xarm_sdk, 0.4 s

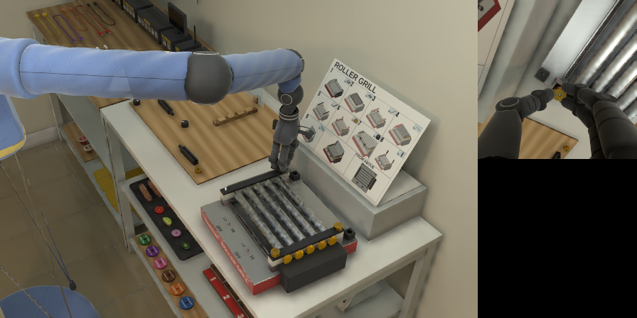R 828 -547 1017, -2 -1 -100, -94 -34 2, 11, tips 0 -16 175, 15 16 178, -15 18 177. Base. Camera -151 -1535 2160, 48 61 -63, 78 -62 0
arm.set_servo_cartesian([827.9, -547.5, 1017.3, 178.6, 0.1, -69.9])
arm.set_gripper_position(61)
arm.move_thumb(0.0, -16.3, 175.4)
arm.move_index(15.2, 16.4, 177.5)
arm.move_middle(-15.2, 17.9, 177.4)
base.move(0.0, 0.0, 0.0)

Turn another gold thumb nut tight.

arm.set_servo_cartesian([827.1, -549.3, 1017.3, 178.1, 0.4, -115.0])
arm.set_gripper_position(0)
arm.move_thumb(0.0, 0.4, 167.5)
arm.move_index(15.2, 2.3, 171.5)
arm.move_middle(-15.2, 3.7, 172.3)
